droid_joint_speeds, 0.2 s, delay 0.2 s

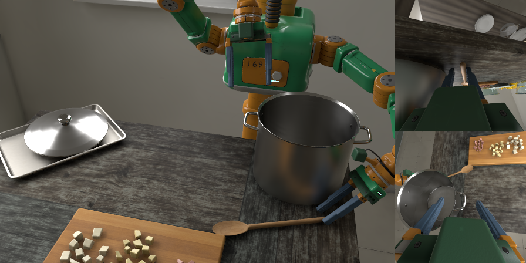R joints 144 26 -90 108 -67 84 -90, 341 -23 258, 52 16 -84, -1 -98 -20, 80. L joints 87 44 -106 44 -32 65 -89, 501 197 16, 26 -65 -71, 94 34 4, 28. Torso joints 786. Camera 1212 55 720, -79 -19 -58, -23 97 0

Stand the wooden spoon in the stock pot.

[0.00, 0.00, 0.00, 0.00, 0.00, 0.00, 0.00, 0.00, -0.05, -0.01, 0.01, -0.05, 0.01, 0.00, -0.05, 0.65, 0.000]
